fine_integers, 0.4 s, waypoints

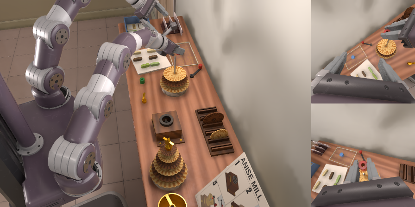R 631 236 230, 76 16 -63, 20 -98 -1, 25. L 606 378 298, 58 -27 -77, -76 -52 -39, 94. Base. Camera 96 -701 1035, 27 63 -73, 90 -43 -3
63089,23614,23017,-27434,-2785,-13015,2469,60567,37822,29829,-24619,14965,-10392,9400,0,0,0

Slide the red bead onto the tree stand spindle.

61435,23617,21325,-27453,-2779,-13030,2159,60471,37849,29875,-24615,14962,-10399,9400,-1,-3,-2
